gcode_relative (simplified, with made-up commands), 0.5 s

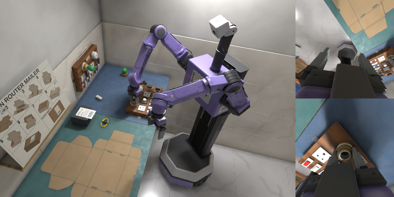R 453 -285 67, 0 0 -100, 27 -96 0, 47. L 554 141 274, 0 0 -100, 0 -100 0, 94. Base. Camera 991 684 1162, -41 -60 -69, -86 50 7

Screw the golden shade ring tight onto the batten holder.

T1 G91 G1 X-0.2 Y0.0 Z-0.3 A0.1 B0.0 C-57.7 S40.9
